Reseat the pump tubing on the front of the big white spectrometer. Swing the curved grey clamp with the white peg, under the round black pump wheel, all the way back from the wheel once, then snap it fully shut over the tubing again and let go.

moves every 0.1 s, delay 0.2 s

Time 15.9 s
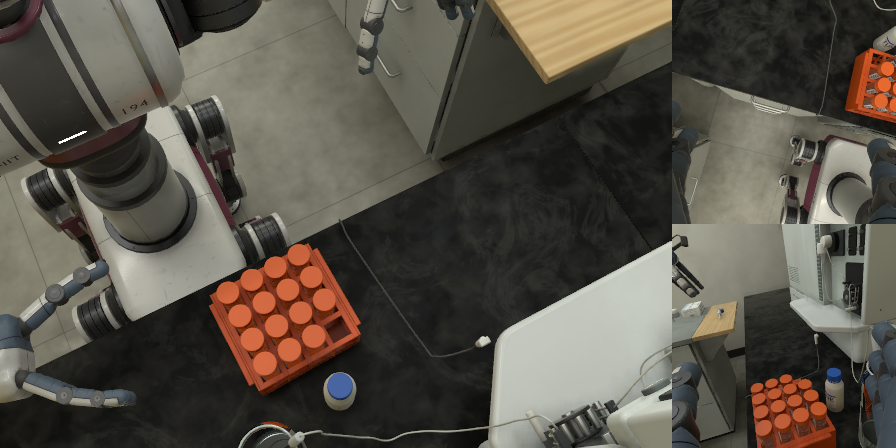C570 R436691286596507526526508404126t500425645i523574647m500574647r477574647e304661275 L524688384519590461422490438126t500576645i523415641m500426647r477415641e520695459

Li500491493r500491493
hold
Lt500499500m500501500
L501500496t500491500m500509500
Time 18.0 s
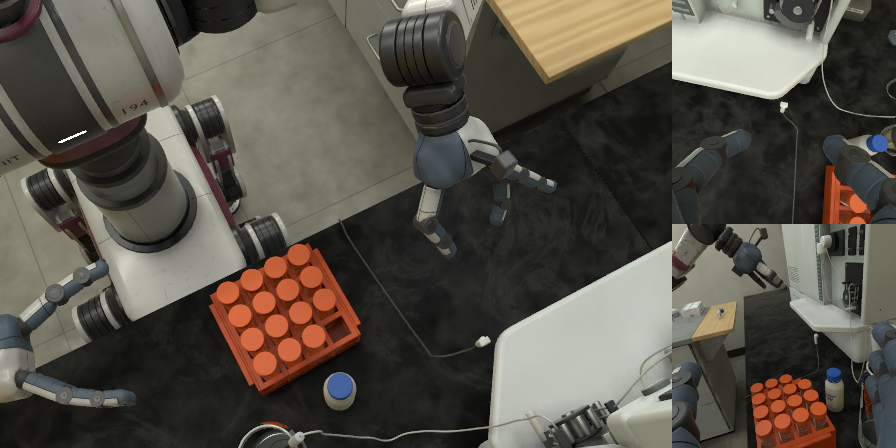C570 R436691286596507526525508404126t500425645i523574647m500574647r477574647e304661275 L542694316533575443417495444056t500540645i523398630m500467647r477398630e544675422

L518510454493502493500i500496496m500493501r500496496
L517510459493502493500e504506476
L515509467494501494500
L513507473495501495500t500499500i500496496r500496496
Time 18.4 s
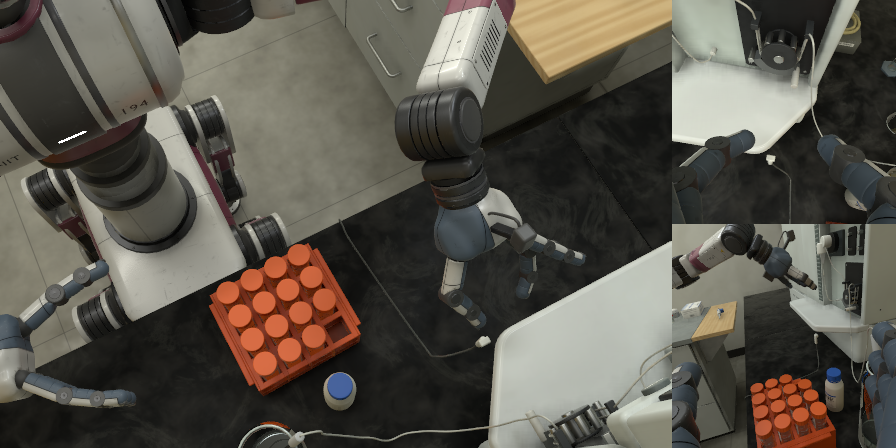C570 R436691286596507526525508404126t500425645i523574647m500574647r477574647e304661275 L550698295538567436415497447049t500535645i523400631m500469647r477400631e546674408

L510505480495501496500i500496496r500496496
L507504487
L504502493498500498500
L502501497
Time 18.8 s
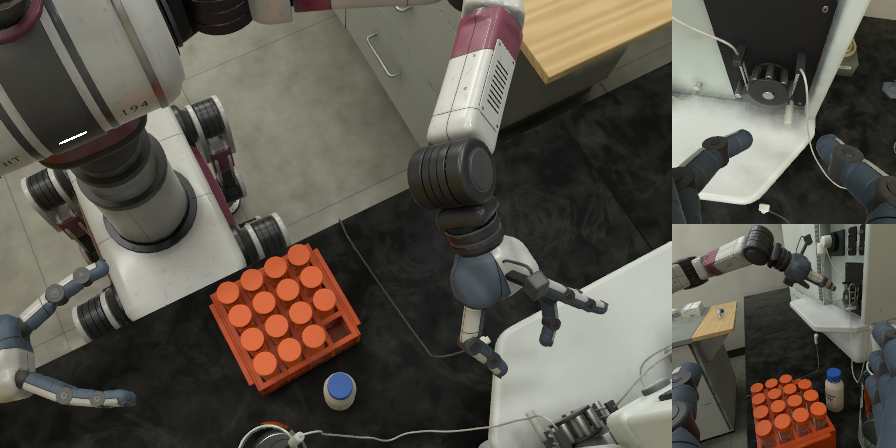C570 R436691286596507526526508404126t500425645i523574647m500574647r477574647e304661275 L555701283541559431414500449049t500535645i523400632m500468647r477400632e547676401

hold
hold
L505507495t500495500i500497497m500505500r500497497
L509516491t500488500m500512500
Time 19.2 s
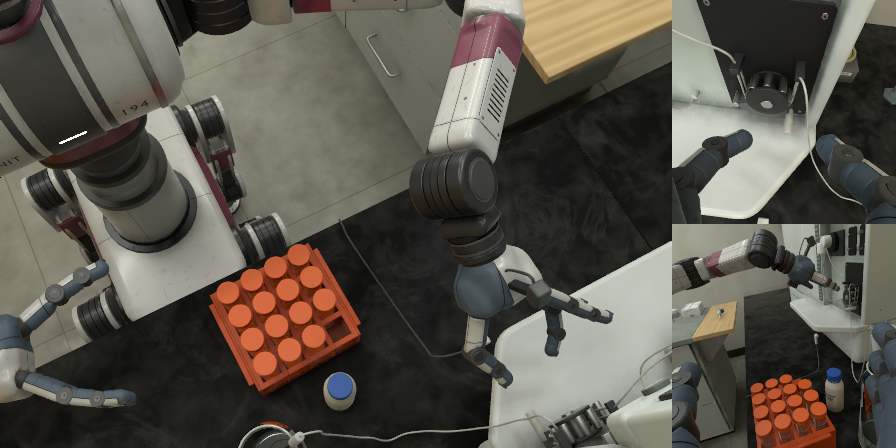C570 R436691286596507526526508404126t500425645i523574647m500574647r477574647e304661275 L556702281542557430414500449049t500535645i523400632m500468647r477400632e547676400

L512522487501500499500t500488500m500512500
L514524485t500497499m500505499r500497497
L514524485500499498500t500486496i500499499m500520493r500499499
L513522486t500498499i500496497m500503499r500496497
